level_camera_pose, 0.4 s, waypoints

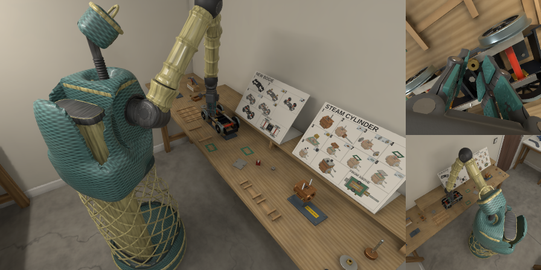R 33 758 1272, 1 100 0, 31 0 95, 24. Base. Camera 883, -2 60 80, 100 4 0
R508689568501600500531500595024 B500500500

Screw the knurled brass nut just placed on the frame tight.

R508689568501600500446501584024 B500500501
